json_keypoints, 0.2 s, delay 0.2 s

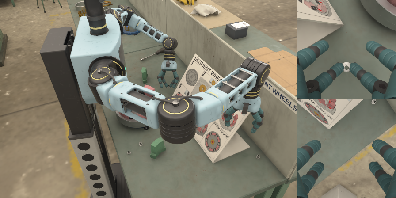R 516 -281 249, -1 0 -100, 87 -49 0, 69, tips 19 -42 131, 19 43 131, -19 42 131, -19 -43 131. L 330 209 69, -14 -52 -84, -96 27 0, 50, tips 19 34 131, 19 -32 131, -19 -11 131, -19 11 131. Base. Camera 175 -873 919, 3 76 -65, 99 -10 -7
{"right": {"points": [516.7, -280.8, 368.8, 477.2, -259.1, 249.0, 555.0, -302.6, 248.6], "thumb": [18.6, -42.3, 131.2], "index": [18.6, 42.9, 131.0], "middle": [-18.6, 42.4, 131.4], "ring": [-18.6, -42.8, 130.9]}, "left": {"points": [347.3, 271.0, 170.1, 296.8, 218.1, 68.8, 364.0, 199.6, 68.9], "thumb": [18.6, 33.9, 131.0], "index": [18.6, -32.1, 131.4], "middle": [-18.6, -10.9, 131.1], "ring": [-18.6, 11.4, 131.4]}, "base": [0.0, 0.0, 0.000]}

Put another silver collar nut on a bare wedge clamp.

{"right": {"points": [516.8, -280.9, 368.7, 477.5, -259.3, 248.9, 554.9, -302.5, 248.5], "thumb": [18.6, -42.8, 131.2], "index": [18.6, 42.7, 131.0], "middle": [-18.6, 43.1, 131.2], "ring": [-18.6, -42.6, 130.9]}, "left": {"points": [342.3, 241.6, 209.9, 267.8, 239.5, 109.6, 302.7, 179.0, 109.3], "index": [18.6, -32.4, 131.5], "middle": [-18.6, -4.8, 128.7], "ring": [-18.6, 4.9, 128.9]}}
